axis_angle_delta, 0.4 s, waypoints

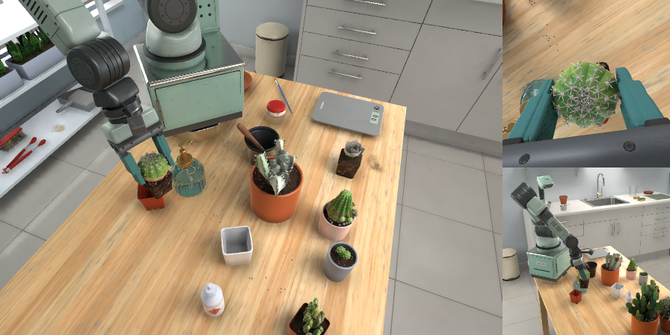R 316 -170 177, 30 13 -95, 39 -92 0, 61. Camera 783 -153 664, -60 27 -75, 39 92 1

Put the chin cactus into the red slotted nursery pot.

position: -2.5 -1.9 -0.2; rotation: 0.03 -0.04 1.00 28.3; gripper: 6.0
